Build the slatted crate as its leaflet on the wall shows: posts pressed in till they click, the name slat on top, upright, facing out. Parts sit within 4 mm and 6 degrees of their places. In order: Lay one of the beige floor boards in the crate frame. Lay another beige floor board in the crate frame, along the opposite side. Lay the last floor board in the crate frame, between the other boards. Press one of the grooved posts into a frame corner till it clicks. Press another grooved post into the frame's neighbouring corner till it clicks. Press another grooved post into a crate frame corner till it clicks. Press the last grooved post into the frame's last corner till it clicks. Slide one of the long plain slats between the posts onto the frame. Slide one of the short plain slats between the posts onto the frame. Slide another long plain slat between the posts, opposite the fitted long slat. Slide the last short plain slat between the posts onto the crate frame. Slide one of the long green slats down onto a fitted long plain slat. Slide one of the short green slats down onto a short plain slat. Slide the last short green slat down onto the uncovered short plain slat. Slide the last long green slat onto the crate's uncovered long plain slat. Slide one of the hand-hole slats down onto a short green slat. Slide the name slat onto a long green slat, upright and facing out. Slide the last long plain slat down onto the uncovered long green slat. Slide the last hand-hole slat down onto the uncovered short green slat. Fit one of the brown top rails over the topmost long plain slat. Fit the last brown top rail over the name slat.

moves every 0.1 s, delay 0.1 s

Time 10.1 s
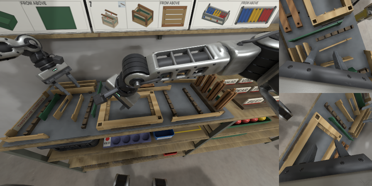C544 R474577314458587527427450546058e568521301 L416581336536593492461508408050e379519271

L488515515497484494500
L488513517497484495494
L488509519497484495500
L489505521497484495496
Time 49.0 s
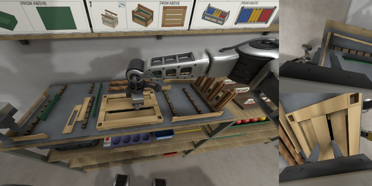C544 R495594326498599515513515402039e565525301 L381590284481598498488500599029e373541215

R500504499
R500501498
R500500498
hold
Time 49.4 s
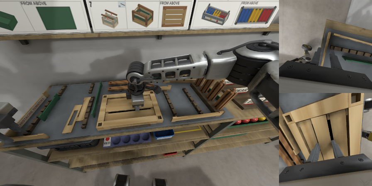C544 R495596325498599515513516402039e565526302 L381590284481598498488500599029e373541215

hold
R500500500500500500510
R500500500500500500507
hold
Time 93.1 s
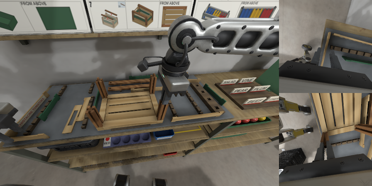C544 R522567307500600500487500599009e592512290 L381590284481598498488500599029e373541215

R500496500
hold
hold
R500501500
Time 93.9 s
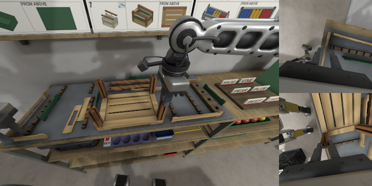C544 R522567307499600500488500599026e593513290 L381590284481598498488500599029e373541215

R500499499
R500493500
R500486501
R501483506
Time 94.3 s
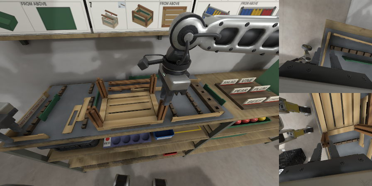C544 R522565307499600500488500599026e593512289 L381590284481598498488500599029e373541215

R502486513500500501500
R505496527499500503500e502501499
R507507539499500504500
R508517544500500504500
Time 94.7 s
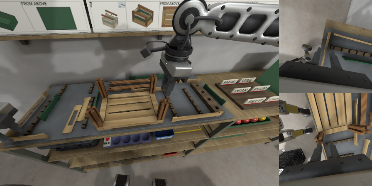C544 R524561316496600499488500599026e593510289 L381590284481598498488500599029e373541216

R507522545500499504503
R506525545500499504500
R504527545500500504500
R503529544500500504500
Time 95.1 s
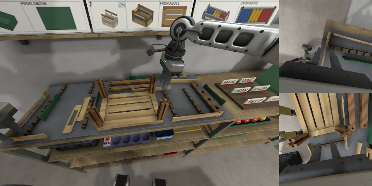C544 R527570336490599498487501599029e590518292 L381590284481598498488500599029e373541215

R501529543500500505500
R500530541501500505500
R498530537501499504500
R497525525501499503500
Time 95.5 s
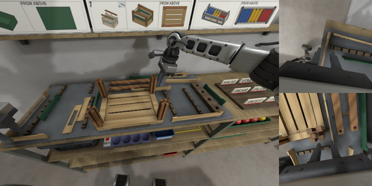C544 R528583354483599497487500599029e581527297 L381590284481598498488500599029e373541215

R496518512
R498509504
R499503501
hold
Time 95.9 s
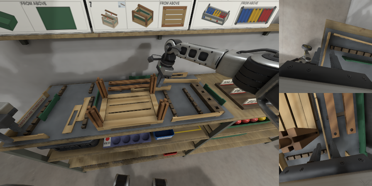C544 R527590359481598498486500599029e575532300 L381590284481598498488500599029e373541215

hold
R499505500499501500500
R497510500
R496514500
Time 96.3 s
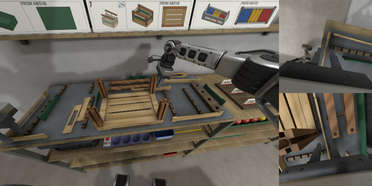C544 R526591359481598497487500599029e575532300 L381590284481598498488500599029e373541216

R497515499
R497514499
R498512500
R499507500
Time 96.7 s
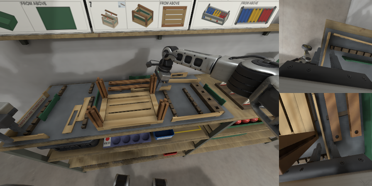C544 R525597359481598497487500599029e573535300 L381590284481598498488500599029e373541215

hold
hold
R500499500500500500471
hold
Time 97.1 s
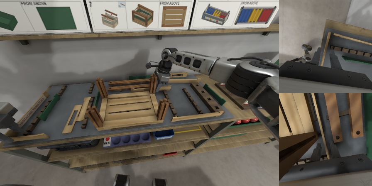C544 R524598359481598497487500599028e573536300 L381590284481598498488500599029e373541215

hold
hold
R500499500
R500492500
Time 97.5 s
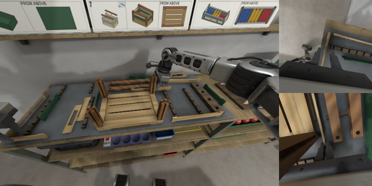C544 R524598359481598497487500599005e573536300 L381590284481598498488500599029e373541215

R499482501501500501500
R496468504504500501500
R491458506507500501500
R482454504507500500500
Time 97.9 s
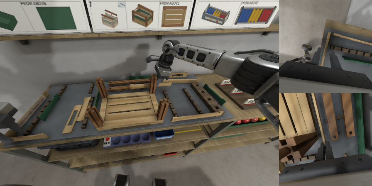C544 R523588360480598502487496599005e574532300 L381590284481598498488500599029e373541215

R474456499505500500500
R468460492503499500500
R466463486501499499500e482475501
R465465482499500498500
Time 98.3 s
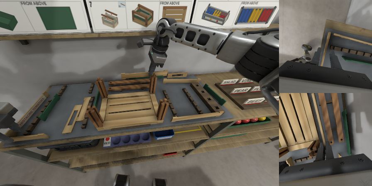C544 R511569359480598508486489598005e571522300 L381590284481598498488500599029e373541215

R465468479497500499500
R465475478494500499500
R468484478493500499500
R477496484494500500500
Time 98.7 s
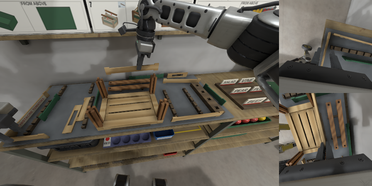C544 R496556349483598502486495599005e560513300 L381590284481598498488500599029e373541216

R488505491
R496506497499500500500
hold
hold
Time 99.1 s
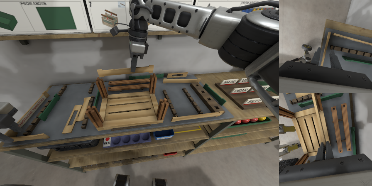C544 R491557346483599498486499599005e555513300 L381590284481598498488500599029e373541215

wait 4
R501501500
hold
hold
hold
R500507500499501500500 L499504501
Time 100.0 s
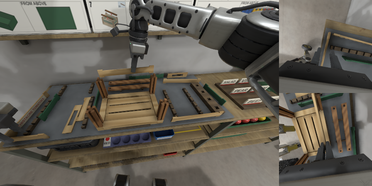C544 R491557346483599498486499599005e555514300 L381590284481598498488500599029e373541215

R499513500 L498509502
R499512500 L497513501
R500507500 L497514500
R499504500 L498512500
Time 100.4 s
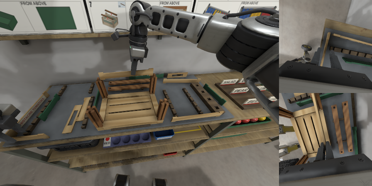C544 R491561346483599497487500599005e555516301 L380593284481598498488500599029e373540216

R498503500 L499510500500500500471
R499504499500500501500 L499506500
R500506499
R500504500500500501500
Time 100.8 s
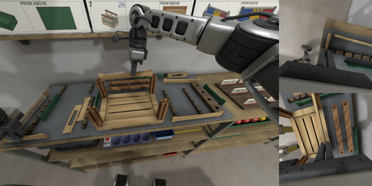C544 R491563346482598498487500599005e556517301 L379598284481598497488500599005e373540216

R500502500
hold
hold
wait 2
R500507500 L502494500500501500500
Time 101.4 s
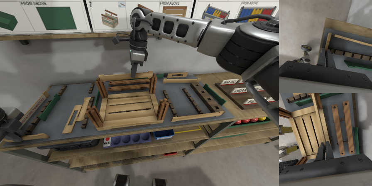C544 R491564346482598498487500599005e556517301 L379598284481598498488500599005e373540216

R500516500 L505488500499503499500e500503501
R501525500 L514485501498508498500e499503505
R501531500 L522484504498513498500
R500533500 L526483510498516498500
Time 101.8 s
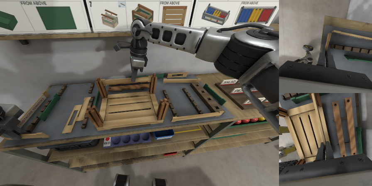C544 R491573346482598498487500599005e557520302 L384592285483598498497502600005e373541216

R500533500 L527482516498517497500
R500531500 L527481520498518497500
R501528500 L528481521499518497500
R500520500500500501500 L529480521500517498500
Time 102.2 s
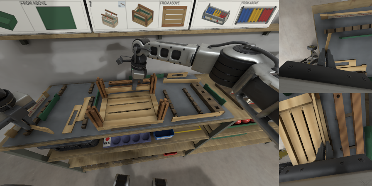C544 R491587346482598498487500599005e558528302 L396584292486599499524504597005e371537227

R500511500500500501517 L529480521500517499500
R500505500 L530480521501518499500
R500500500 L530481521501518499500
R500492500 L531481520501518499500
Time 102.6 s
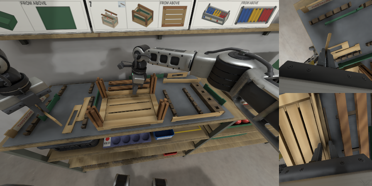C544 R491592346481598497487500599022e558531302 L409575302488599504549503587005e370531243

R501484500 L531481520501518499500
R503478498 L531481519502517499500e509481530
R507477495500500499500 L531481519502517499500
R520482488500500498500 L531482519501518500500
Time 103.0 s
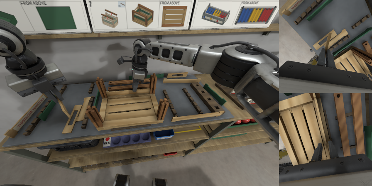C544 R492584345481598498487500599022e559528302 L423567310490599508571501570005e373524258

R534490480500500497500 L531483518501518500500
R543497476500500497500 L531484517501518500500
R547500474500500496500 L531486516501518500500
R548502475500500496500 L530489514501518500500
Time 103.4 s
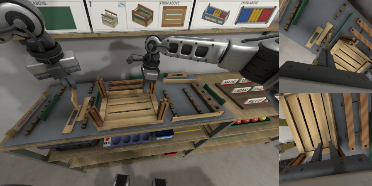C544 R507580336485599499487499599022e574524300 L437559318493599512588501548005e380516271

R549504476500500497504 L528491512502517500500
R550505477500500497500e544496476 L526494509502517500500
R550505478500500496500 L523498507501516500500
R550505479499500496500 L516501504500512500500
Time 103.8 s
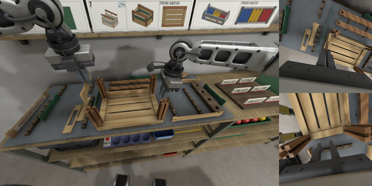C544 R529582326490599500487499599026e594522291 L449556323496599515597500523005e387511281

R550506479499500496500 L509503502500507500500
R550506479500500497500 L504502501500503499500
R550507480500500497503
R548509480500500496500 L500500500501500500500
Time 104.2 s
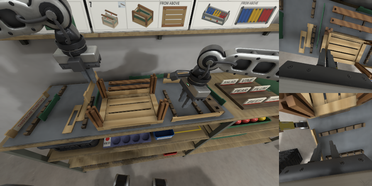C544 R551584317495600500487499599026e611523277 L453557324498599515599500513005e390511284

R544511482500500496500
R531512488500500497500
R517512493
R507508497
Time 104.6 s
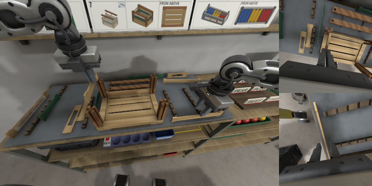C544 R568589310499600501487499599029e621526263 L453557324498599516599500513005e389511284

hold
hold
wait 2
R499504501500499499500 L500508500499500500500
R499510501e497500505 L499515500
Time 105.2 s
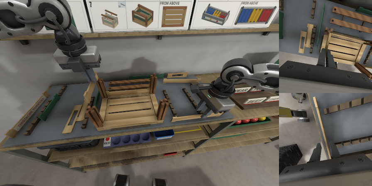C544 R569591310500600500487500599029e622527261 L453557324498599516599500513005e390511283

R499514501e497500505 L499514501
R500515500 L499508500499500500500
R500514499 L500504501
R500512500500500500471 L500503502
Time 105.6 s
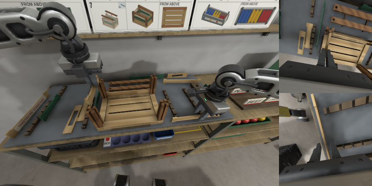C544 R568597310501600500486500599029e621528263 L452563324498599515599500513005e389513284

R500507500 L500503501502500500500
L500504500504500500500
L500504500
hold
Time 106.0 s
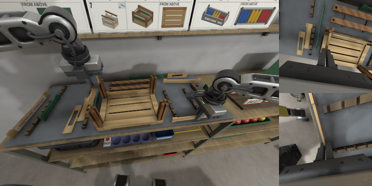C544 R568600310501600500486500599005e621529263 L452564325498598518599500513005e389514284

hold
hold
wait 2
L500507500
L500516500
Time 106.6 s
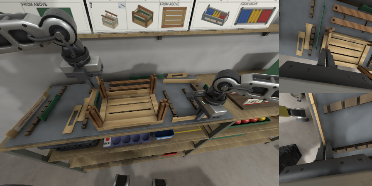C544 R568600310501600500486500599005e621529263 L452565325498598518599500513005e389514284

L500525500
L500531500e499509501
L500534500e499508501
L500533500
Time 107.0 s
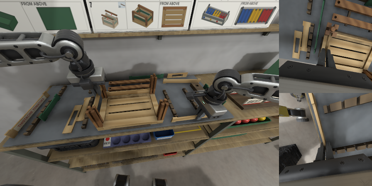C544 R568599310501600500486500599005e621529263 L452576325498598518599500513005e388517284

L500531500501500500500
L500528499
L500520499
L500511500500500500517
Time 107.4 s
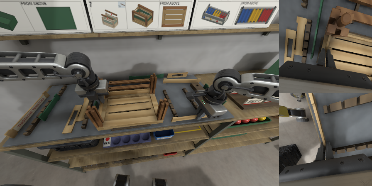C544 R568599310501600500486500599005e621529263 L452589324498598519599500513005e389522285

L500505500
hold
hold
L500498500
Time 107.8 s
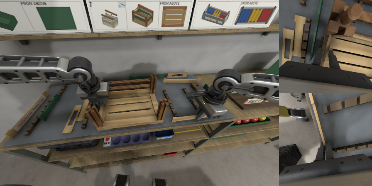C544 R568599310501600500486500599005e621529263 L452591324498598519599500513022e389523286

L500492500
L500485500500501500500
L500482499500503500500
L499482499499505500500
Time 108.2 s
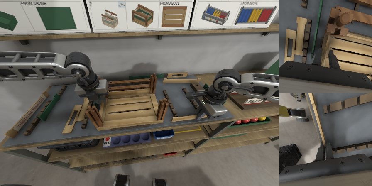C544 R568599310501600500486500599005e621529263 L452587324498598519599500512022e388522285

L498487498499509500500
L497493498499514500497
L497498497499517500500
L497500496499518500500
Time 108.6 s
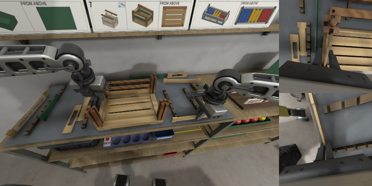C544 R568599310501600500486500599005e621529263 L451582323501598518600500495022e387521283

L497501496499518500500
L496501496499518500500
L496501495499518500500e496499493
L496501495499518501500
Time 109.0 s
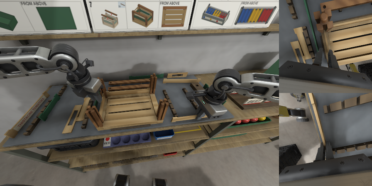C544 R568599310501600500486500599005e621529263 L450582321505599515595500468019e384522279

L496501496499518501500
L496502496499518500500
L496502496499518500500
L495502495499518501497
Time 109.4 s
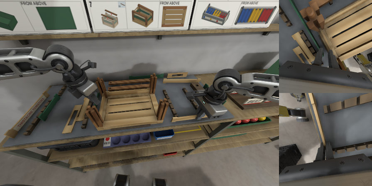C544 R568599310501600500486500599005e621529263 L448583320509599512582500443019e382522277

L495502494499518501500
L495503494499518501500
L495503495499518501500
L495502495499517501500
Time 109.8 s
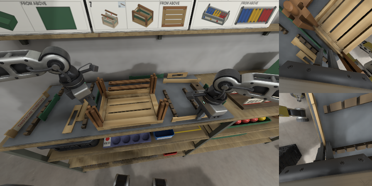C544 R568599310501600500486500599005e621529263 L446584317510599508563500422016e380524274

L495502495499517501500
R500499500 L495503495500518501500
R500493500 L494503495500518501500
R498486498 L494503495499518501497
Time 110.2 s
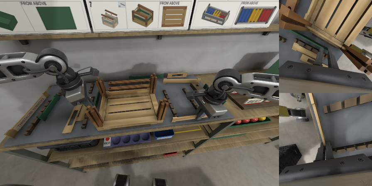C544 R568599310501600500486500599005e621529263 L444585315510599505539500408016e379525272

R492481493 L494503495499518501497e499498497
R484477488499499499500 L494503495500518501500
R474473483 L495502494500518501500
R466470480500498499500e490484515 L494503494500518501500
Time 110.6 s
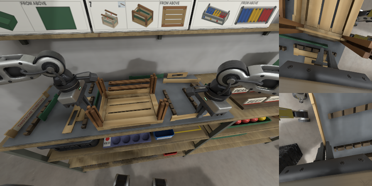C544 R563589306501600500486500599005e620526263 L441586312509600501512500401013e378525270

R461470483e484480522 L494503495500518501500
R458471487 L494503495500518501500
R455473492499500499500 L494503495500518501500
R454474495 L494503495500517501503
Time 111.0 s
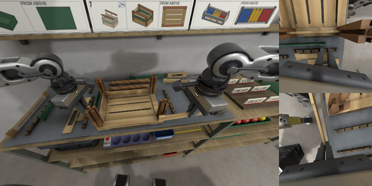C544 R546576299503600500484500599005e614519272 L438587310508600499484500401013e377525268

R453474497 L494503495500517501500
R453475499500501500500 L495503495500518501496
R452477502e456480524 L495502495501518501500
R451478504e455481520 L494502496501518501500
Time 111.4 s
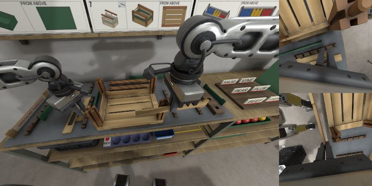C544 R525565298504600500485501599005e596510287 L436589308506600497458500409010e376526266

R451481505501501501500e454484516 L494503496501518501500
R450484506 L495503495500518501500
R450489507 L495503495500518501500
R453494508500500501500 L494503496501518501500
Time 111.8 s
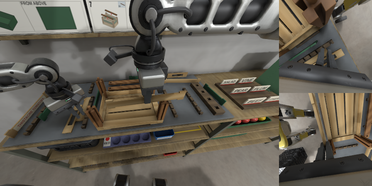C544 R502557300504600500486500599005e575503294 L434590306503600497434500425010e375527264

R466501506 L495503496501517501500
R481507504 L496503496501517501503
R493507502501501501500 L496503497501518501500
L496503497501518500495
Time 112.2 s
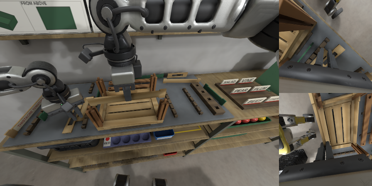C544 R489558303503600500486500599005e560503297 L431591304501600498416500445013e374528262

L496503496501518500500
L495504497501518501500
L495506497501517501500
L497507497501516500500
